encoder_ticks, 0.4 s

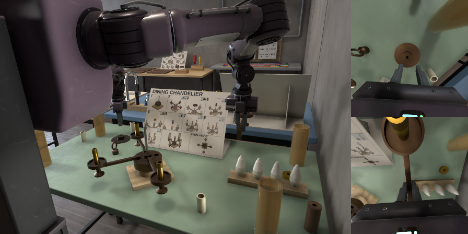R joints 101 59 -118 83 -72 7 -65, 508 -406 956, 0 0 -100, -2 -100 0, 11. L joints 87 17 -125 45 -61 22 63, 626 234 876, 0 0 -100, 88 48 0, 34. Torso joints 806. Base. Camera -360 -500 1308, 87 36 -33, 37 -93 -5
3192,2723,704,2993,1234,2130,1309,11,3035,2241,629,2562,1356,2294,2769,34,806,0,0,2048

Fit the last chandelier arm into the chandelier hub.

3154,2709,763,3187,1222,2050,1702,0,3032,2239,628,2559,1358,2294,2769,34,808,0,0,2048
